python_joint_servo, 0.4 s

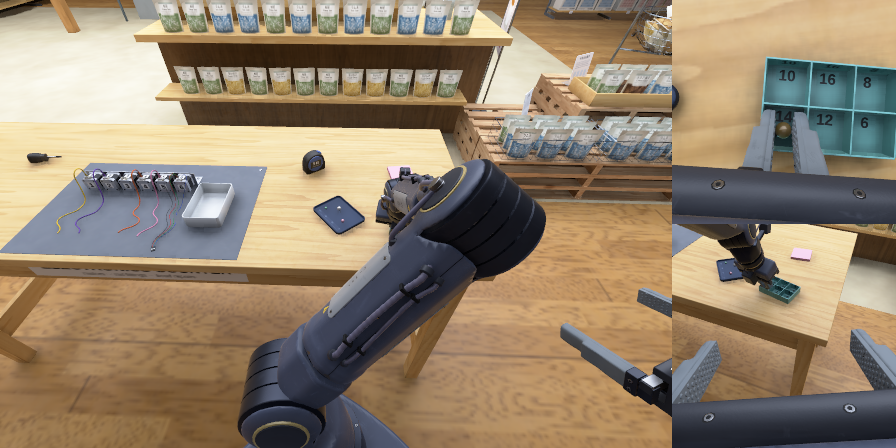R joints -15 -6 -1 120 51 41 84, 395 -40 1118, 40 81 -43, 92 -38 12, 110. L joints -37 52 -75 103 54 29 154, 533 363 869, 38 24 -89, 53 -85 0, 14. Torso joints 449. Camera 27 59 1464, 47 51 -72, 73 -68 0
right.servo_j([-0.254, -0.100, -0.026, 2.092, 0.888, 0.710, 1.465])
right.gripper.move(0.110)
left.servo_j([-0.641, 0.906, -1.301, 1.791, 0.935, 0.512, 2.691])
left.gripper.move(0.014)
torso.move(0.449)

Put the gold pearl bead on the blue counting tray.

left.servo_j([-0.643, 0.906, -1.303, 1.792, 0.934, 0.514, 2.692])
left.gripper.move(0.008)
